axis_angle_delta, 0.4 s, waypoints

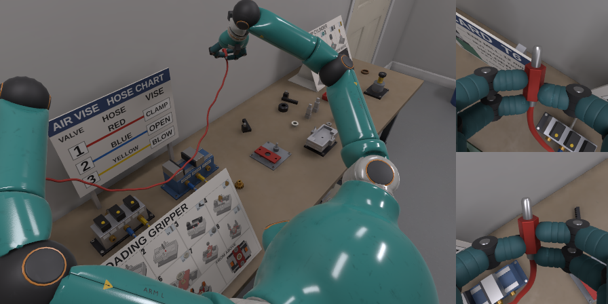R 629 -330 431, 59 -28 -76, -50 -86 -7, 6, tips 0 -13 129, 12 11 130, -12 9 130. L 630 358 432, 57 32 -76, 51 -86 2, 6, tips 0 13 129, 12 -11 130, -12 -9 131. Base. Camera -41 371 884, 51 -54 -67, -73 -68 -1

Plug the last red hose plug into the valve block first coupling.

right position: 0.0 0.0 0.0; gripper: 0.0; thumb: 0.0 1.9 -1.3; index: 0.0 -1.7 -1.0; middle: 0.0 -1.5 -1.0
left position: 0.0 0.0 0.0; gripper: 0.0; thumb: 0.0 -2.0 -1.4; index: 0.0 1.7 -1.0; middle: 0.0 1.6 -1.0
base: 0.1 0.2 0.0
